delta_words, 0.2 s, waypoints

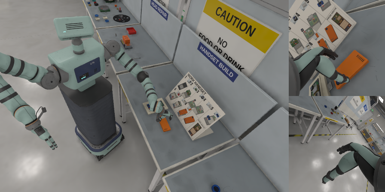R -436 833 377, 0 100 0, 74 0 -68, 81, tips 13 -10 103, 18 89 104, 3 90 105. L 232 989 641, 0 100 0, -96 0 -27, 69, tips 12 2 105, 18 -80 106, 4 -80 105. Base. Camera 1041, 6 75 66, 100 -8 0

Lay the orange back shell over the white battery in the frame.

R right 0 L right 1 down 8 near 3 ccw 2 close 1t500500500i500500500m500500500 B500500500
